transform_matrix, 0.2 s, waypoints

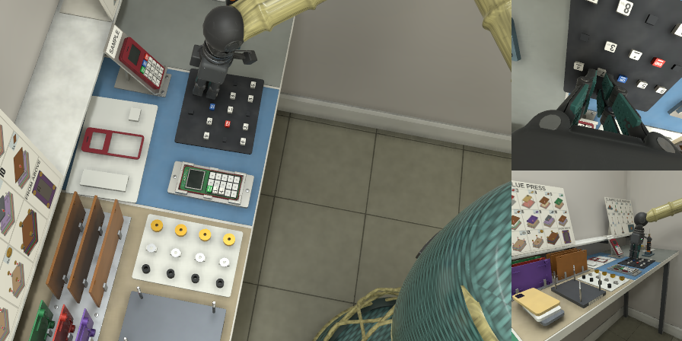R 784 -16 834, 14 10 -99, -60 80 0, 13. Base. Camera 158 548 2245, 26 -32 -91, -70 -71 5
matrix: -0.791 -0.597 0.138 0.784 -0.588 0.803 0.099 -0.016 -0.170 -0.003 -0.985 0.834; gripper: 0.013
base: 0.000 0.000 0.000

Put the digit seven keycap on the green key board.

matrix: -0.791 -0.595 0.139 0.754 -0.585 0.804 0.110 0.006 -0.178 0.006 -0.984 0.852; gripper: 0.007
